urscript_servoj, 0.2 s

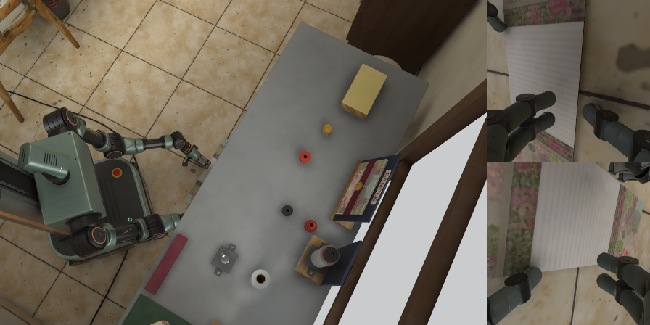R joints 29 -4 31 46 -42 -84, 598 -64 40, 38 55 -75, 42 61 67, 54, tips 0 -35 145, 12 36 147, -12 36 147. L joints 15 -5 55 28 -49 -64, 553 88 32, 37 -44 -82, -53 62 -57, 26, tips 0 22 145, 12 -21 147, -12 -21 147. Torso joints 115. Base. Camera 530 -566 2189, 10 26 -96, 94 -33 1
servoj([0.5079, -0.0759, 0.5369, 0.7955, -0.7412, -1.4672]) # right
rq_move(145) # right
set_thumb([0.000, -0.035, 0.145]) # right
set_index([0.012, 0.036, 0.147]) # right
set_middle([-0.012, 0.036, 0.147]) # right
servoj([0.2584, -0.0901, 0.9514, 0.4921, -0.8477, -1.1218]) # left
rq_move(203) # left
set_thumb([0.000, 0.022, 0.145]) # left
set_index([0.012, -0.021, 0.147]) # left
set_middle([-0.012, -0.021, 0.147]) # left
set_torso([0.115])
set_base([0.000, 0.000, 0.0000])

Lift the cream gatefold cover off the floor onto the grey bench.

servoj([0.5130, -0.0762, 0.5234, 0.8017, -0.7357, -1.4759]) # right
rq_move(141) # right
set_thumb([0.000, -0.037, 0.145]) # right
servoj([0.2605, -0.0903, 0.9468, 0.4918, -0.8453, -1.1228]) # left
rq_move(201) # left
set_thumb([0.000, 0.023, 0.145]) # left
set_base([0.000, 0.000, 0.0004])
